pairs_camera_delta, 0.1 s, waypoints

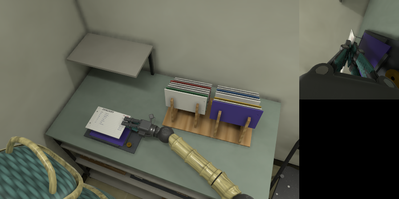R -128 124 1318, -92 -25 29, 9 59 81, 3. Base. Camera 1213, -11 -58 -80

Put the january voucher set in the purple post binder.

position x=+1 y=+2 z=+3 rotation rx=+0.4 ry=+0.7 rz=-0.1 grip=-3 | base forward=+0 left=+0 turn_left=+0.0
